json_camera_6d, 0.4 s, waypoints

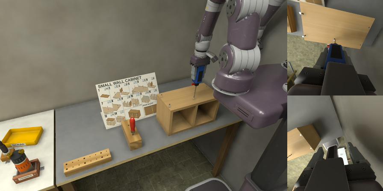R 638 -205 1121, 1 82 57, 99 -11 13, 80. L 303 -108 1002, 3 83 56, 93 -23 28, 46. Base. Camera 1659, -2 -82 -57
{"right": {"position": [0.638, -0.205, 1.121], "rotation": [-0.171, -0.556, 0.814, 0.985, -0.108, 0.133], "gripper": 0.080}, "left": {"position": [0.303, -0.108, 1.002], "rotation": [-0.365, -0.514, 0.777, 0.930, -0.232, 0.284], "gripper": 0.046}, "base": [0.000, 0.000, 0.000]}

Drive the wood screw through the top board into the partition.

{"right": {"position": [0.636, -0.206, 1.121], "rotation": [-0.171, -0.556, 0.814, 0.985, -0.110, 0.132], "gripper": 0.080}, "left": {"position": [0.301, -0.103, 1.006], "rotation": [-0.365, -0.503, 0.783, 0.931, -0.225, 0.289], "gripper": 0.036}, "base": [0.000, 0.000, 0.000]}
